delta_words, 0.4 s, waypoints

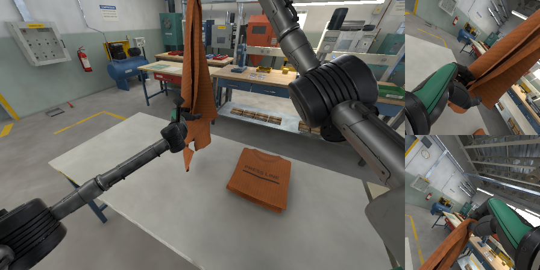R -24 -79 658, -33 61 72, -25 -79 56, 0, tips 16 39 124, 22 52 126, 3 48 125, -13 47 121, -27 49 109. L -37 301 561, 62 25 74, 77 -1 -64, 45, tips 15 -17 124, 21 -77 125, 4 -77 125, -12 -78 122, -27 -80 109. Base. Head -11 36. Camera 714, 0 59 81, 100 0 0

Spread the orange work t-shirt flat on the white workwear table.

R right 0t506543473i496471485m502487492r500500500l500501500 L right 0t500500500i500500500m500501500r500500500l500500500 B500500500
